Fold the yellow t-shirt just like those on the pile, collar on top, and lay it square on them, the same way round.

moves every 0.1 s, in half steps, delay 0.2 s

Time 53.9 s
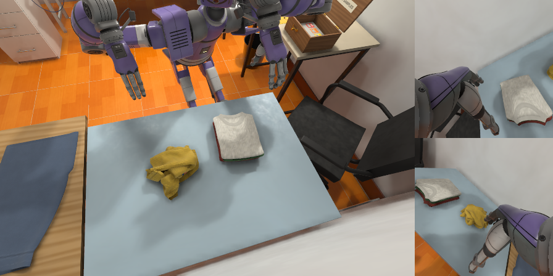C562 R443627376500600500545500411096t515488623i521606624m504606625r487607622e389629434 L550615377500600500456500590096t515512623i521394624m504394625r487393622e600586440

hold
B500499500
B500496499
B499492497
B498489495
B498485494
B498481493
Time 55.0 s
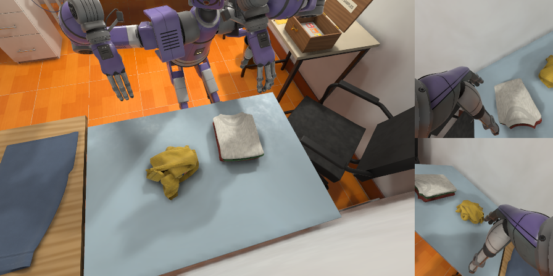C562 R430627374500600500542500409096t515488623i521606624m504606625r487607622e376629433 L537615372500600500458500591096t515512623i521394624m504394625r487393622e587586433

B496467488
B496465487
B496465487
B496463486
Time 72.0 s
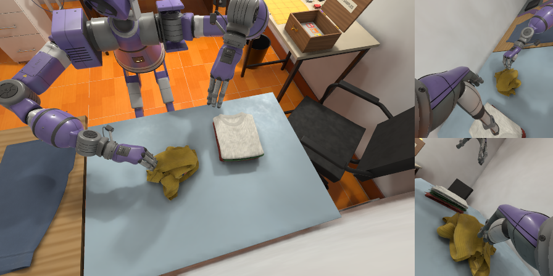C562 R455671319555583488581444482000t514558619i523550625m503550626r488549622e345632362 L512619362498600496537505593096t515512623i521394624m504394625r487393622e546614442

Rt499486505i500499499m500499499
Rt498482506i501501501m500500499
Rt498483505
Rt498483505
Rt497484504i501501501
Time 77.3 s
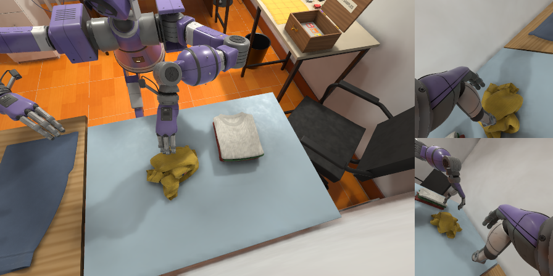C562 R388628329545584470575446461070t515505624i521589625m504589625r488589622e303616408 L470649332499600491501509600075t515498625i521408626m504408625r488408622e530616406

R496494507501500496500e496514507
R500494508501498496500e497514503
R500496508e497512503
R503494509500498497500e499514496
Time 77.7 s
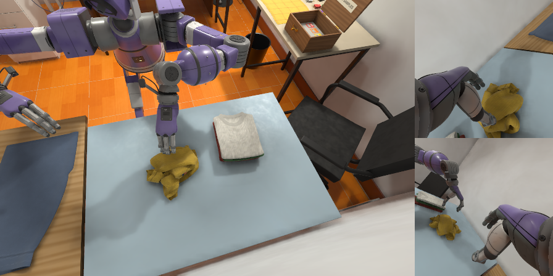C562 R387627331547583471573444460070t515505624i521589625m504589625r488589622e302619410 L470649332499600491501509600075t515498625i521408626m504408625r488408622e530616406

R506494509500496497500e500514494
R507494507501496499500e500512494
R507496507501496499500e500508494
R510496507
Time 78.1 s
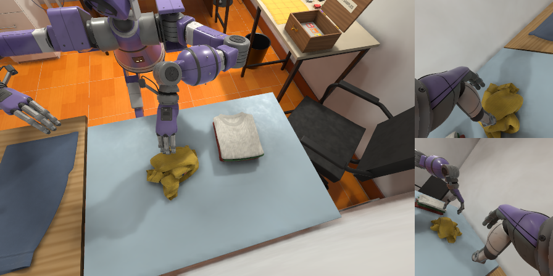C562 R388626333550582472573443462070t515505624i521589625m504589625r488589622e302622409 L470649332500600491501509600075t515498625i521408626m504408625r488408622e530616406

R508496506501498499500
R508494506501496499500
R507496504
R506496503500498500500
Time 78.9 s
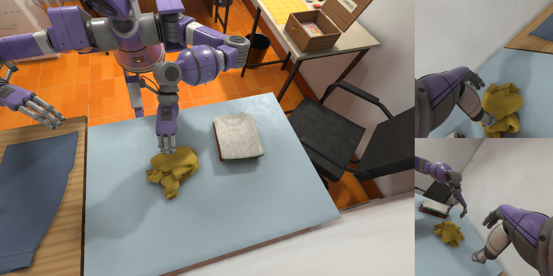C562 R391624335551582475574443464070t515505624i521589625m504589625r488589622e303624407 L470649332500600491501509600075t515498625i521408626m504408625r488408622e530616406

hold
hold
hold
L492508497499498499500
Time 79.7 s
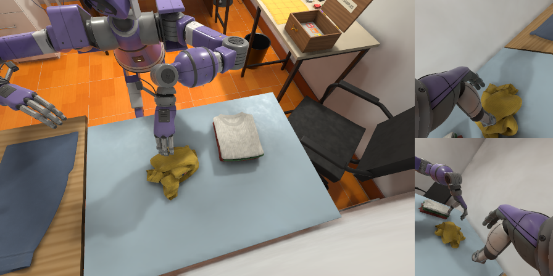C562 R391624335552582475574443464070t515505624i521589625m504589625r488589622e303624407 L466652331500599489498511599075t515498625i521408626m504408625r488408622e528618403

L466544491493488499500
L472546491493488499500
L473546493494490500500e476520479
L482546493494490500500e480520483
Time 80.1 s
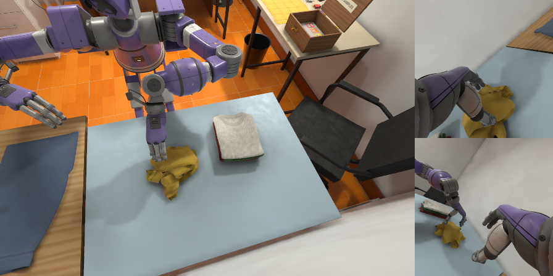C562 R391624335552582475574443464070t515505624i521589625m504589625r488589622e303624407 L459662328502599485489516598075t515498625i521408626m504408625r488408622e522623397

L487546496493490499500e485526487
L493548496494490500500e489530491
L497550497496492501500e493528496
L500552497
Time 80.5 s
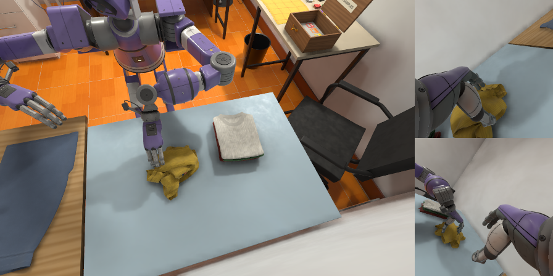C562 R391624335552582475574443464070t515505624i521589625m504589625r488589622e303624407 L456672327504598481482520596075t515498625i521408626m504408625r488408622e518628394

L500550497499500499500
L501542496
L500530497
L501518499
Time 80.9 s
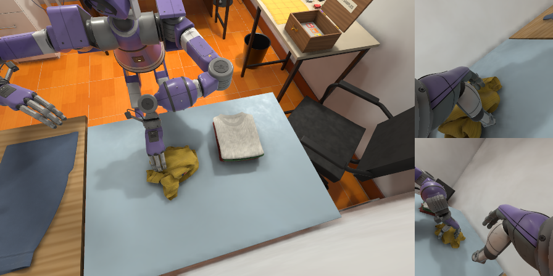C562 R391624335552582475574443464070t515505624i521589625m504589625r488589622e303624407 L456682326504598479481521596075t515498625i521408626m504408625r488408622e517634394

L500508500
hold
hold
Lt501500500
hold
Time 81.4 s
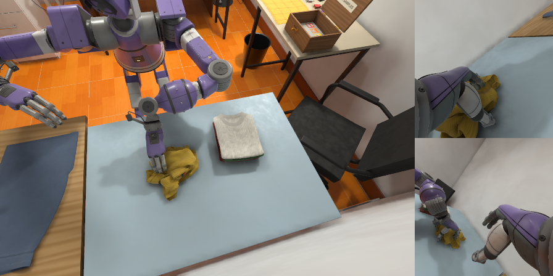C562 R391624335552582475574443464070t515505624i521589625m504589625r488589622e303624407 L456683326504598480481521596075t514498624i521408626m504408625r488408622e517635394

Lt502500500
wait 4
Lr499500500
Lt501495500i500503500m500505500r500504500
Li500504500r500505500
Lt501494500m500505500r500505500
Lt501494500i500504500m500505500r500505500
Lt500494500i500504500m500505500r500505500
Lt500494500m500505500r500505500
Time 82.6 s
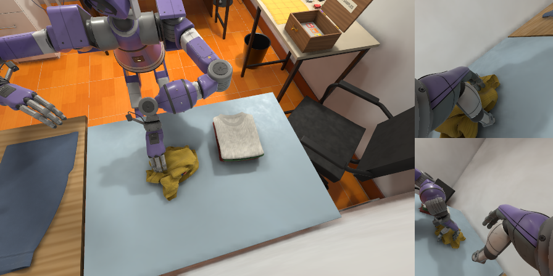C562 R391624335552582475574443464070t515505624i521589625m504589625r488589622e303624407 L456684326504598480481521596068t515495624i521412626m504413625r487412621e517635394

Lt500494501i500504500m500505500r500505500
Lt500494501i500504500m500505500r500505500
Lt500495500i500504500m500505500r500505500
Li500504500m500505500r500505500
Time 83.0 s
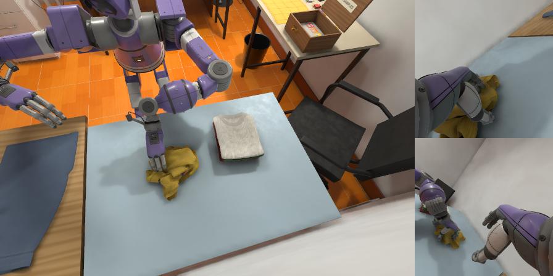C562 R391624335552582475574443464070t515505624i521589625m504589625r488589622e303624407 L456684326504598480481521596058t515490624i521417626m504419625r487418622e517635394

Lt500496500i500505500m500505500r500505500
Lt500496500i500505500m500505500r500505500
Lt500495500i500505500m500505500r500505500
Lt500495500i500506500m500505500r500505500
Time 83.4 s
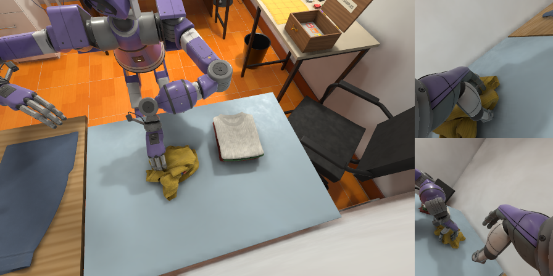C562 R391624335552582475574443464070t515505624i521589625m504589625r488589622e303624407 L456684326504598480481521596047t515486624i521422626m504426625r487423622e517635394

Lt500496500i500506500m500505500r500505500
Lt500496500i500506500m500505500r500505500
Lt500495500i500506500m500505500r500505500
Lt500495500i500506500m500505500r500505500
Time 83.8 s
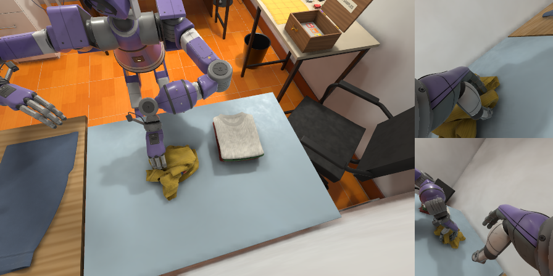C562 R391624335552582475574443464070t515505624i521589625m504589625r488589622e303624407 L456684326504598479481521596036t515481624i521429626m504432625r487428622e517635394

Lt500495500i500506500m500505500r500505500
Lt500495500i500506500m500505500r500505500
Lt500495500i500506500m500505500r500506500
Lt500495500i500507500m500505500r500506500
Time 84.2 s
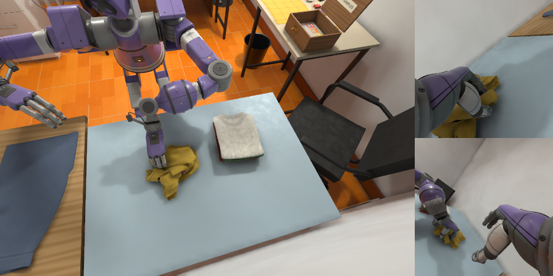C562 R391624335552582475574443464070t515505624i521589625m504589625r488589622e303624407 L456684326504598480481521596024t515476624i521437626m504438625r487434622e517635394

Lt500494500i500507500m500506500r500506500
Lt500494500i500507500m500506500r500506500
Lt500494500i500508499m500506499r500506499
Lt500493500i500509498m500507499r500507499
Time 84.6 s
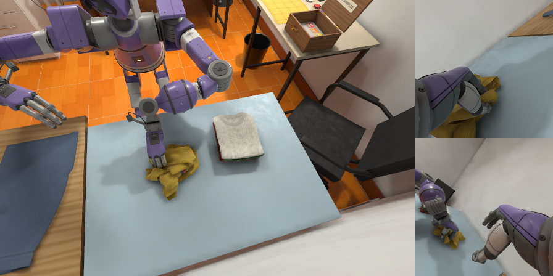C562 R391624335552582475574443464070t515505624i521589625m504589625r488589622e303624407 L456684326504598479481521596012t515471625i521444626m504443626r487440622e517635394

Lt500492499m500507499r500506499
Lt500496499m500507499r500506500
Lt500491498m500503498r500507500
Lt501486496i499507497m500503497
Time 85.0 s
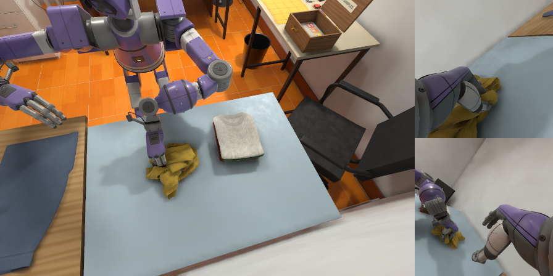C562 R391624335552582475574443464070t515505624i521589625m504589625r488589622e303624407 L456684326504598479481521596007t515470626i521449626m504448627r487447622e517635394

Lt501482495i499509496m500504497
Li499509497
Lr501502499
hold
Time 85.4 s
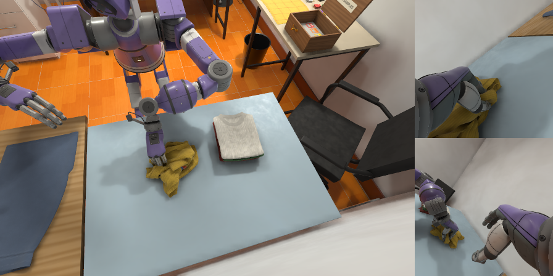C562 R391624335552582475574443464070t515505624i521589625m504589625r488589622e303624407 L456684326504598479481521596005t515468625i521448626m503448626r487451623e517635394

hold
hold
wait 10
L501490501
L504474501497502500500
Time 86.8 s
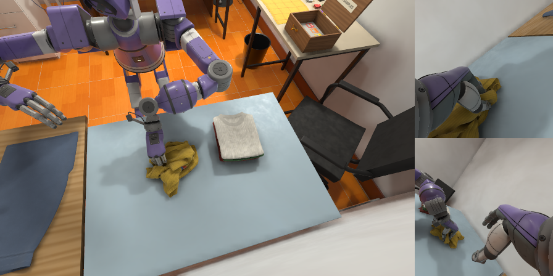C562 R391624335552582475574443464070t515505624i521589625m504589625r488589622e303624407 L456684326504598479481521596005t515468625i521449626m503448626r487451622e517635394

L506454503494504500500e511472506
L506438503493506499500e517462509
L504434504493506499500e514464509
L504434504494506500500
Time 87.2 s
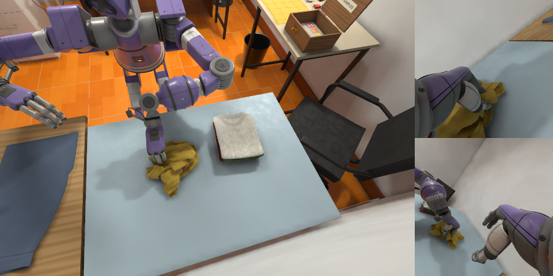C562 R391624335552582475574443464070t515505624i521589625m504589625r488589622e303624406 L457675327504597476484524596004t515468625i521449626m503448626r487452622e519630395

L504436504494506500500
L506434506493506499500
L506436506493506499500
L504434504492508500500e515466516
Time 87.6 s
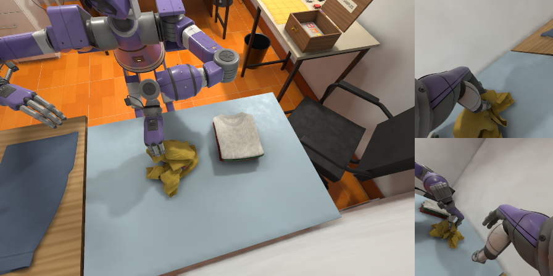C562 R391624335552582475574443464070t515505624i521589625m504589625r488589622e303624407 L458661327503596471488529595004t515468625i521448626m503448626r487452622e522624398

L503434506490508501500e513466516
L504436507490508501500e514474517
L504436507492510500500e515476519
L504436507490510501500e513474519
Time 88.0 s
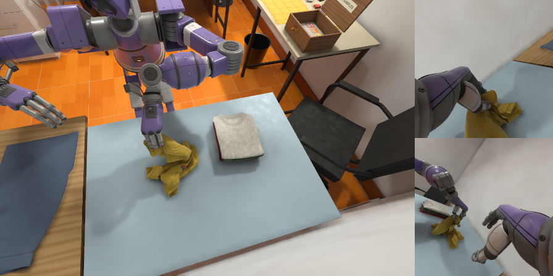C562 R391624335552582475574443464070t515505624i521589625m504589625r488589622e303624407 L459646329501593464494536593004t515468625i521448626m503448626r487453622e525617401

L504436507490508501500
L504436507490510501500
L504438507491510503500
L503434509491510503500
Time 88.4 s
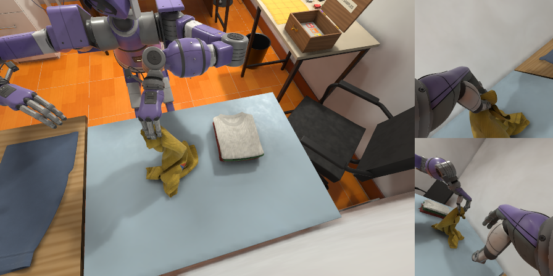C562 R391624335552582475574443464070t515505624i521589625m504589625r488589622e303624407 L459632330498591458500542591004t515467625i521448626m503448626r487453622e528612405

L503436509490508501500
L503436509490508501500e510478518
L503438509492510500500e508474520
L504436510490510501500
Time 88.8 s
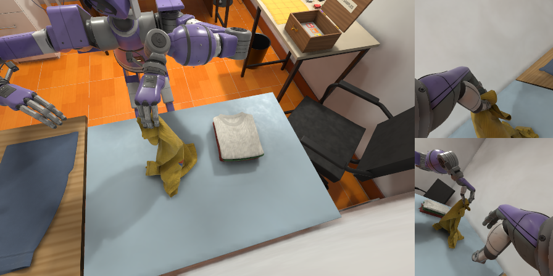C562 R391624335552582475574443464070t515505624i521589625m504589625r488589622e303624407 L460618331493587452505549587004t515467625i521448626m503448626r487453622e530608409

L504436510490510501500
L503436509490510501500
L501436510490510501500
L501436510490508501500
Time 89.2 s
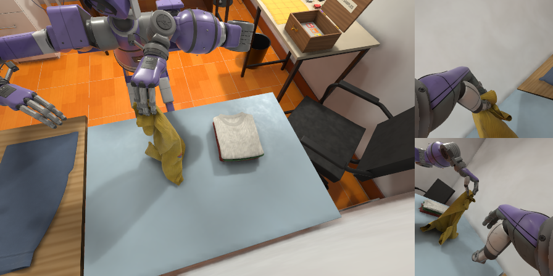C562 R391624335552582475574443464070t515505624i521589625m504589625r488589622e303624407 L460604333489584446512555583004t515467625i521448626m503448626r487453622e532604412

L503434511490508501500e503480514
L503436511490510501500e501478516
L503436511490510501500
L500436511490510501500
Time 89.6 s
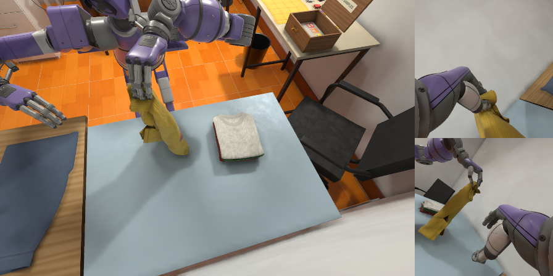C562 R391624335552582475574443464070t515505624i521589625m504589625r488589622e303624407 L460590336484579441517561578004t515467625i521448626m503448626r487453622e532600415

L500436511490510501500
L500438511490508501500
L501436513490508501500
L501440513490510501500
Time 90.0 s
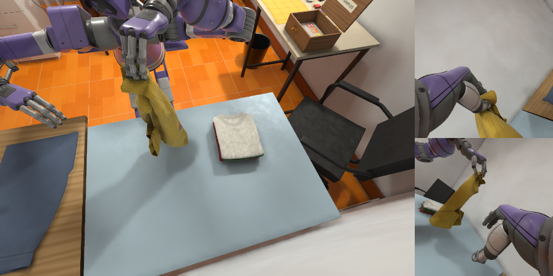C562 R391624335552582475574443464070t515505624i521589625m504589625r488589622e303624406 L460576338479575437521566572004t515467625i521448626m503448626r487453622e532597416

L501448510492508500500e497486506
L500464506494506500500e496486504
L499482504
hold
